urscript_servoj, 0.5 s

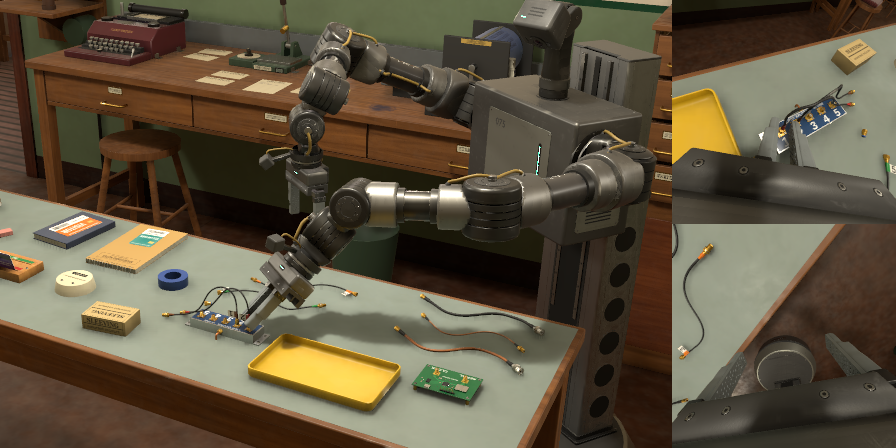R joints 115 11 -111 82 -78 27 159, 576 -123 82, 0 0 -100, 0 -100 0, 110. L joints 93 16 -97 62 -50 -26 127, 816 160 39, 73 -2 -68, -3 -100 0, 15. Torso joints 551. Camera 1331 1505 849, -42 -82 -40, -89 45 2
servoj([2.0127, 0.1919, -1.9346, 1.4230, -1.3674, 0.4683, 2.7697]) # right
rq_move(0) # right
servoj([1.6304, 0.2820, -1.6929, 1.0742, -0.8737, -0.4501, 2.2124]) # left
rq_move(220) # left
set_torso([0.551])

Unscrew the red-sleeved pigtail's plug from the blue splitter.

servoj([2.0120, 0.1946, -1.9354, 1.4221, -1.3669, 0.4686, 2.7673]) # right
servoj([1.6213, 0.3773, -1.7435, 0.9083, -0.6478, 0.2102, 1.5619]) # left
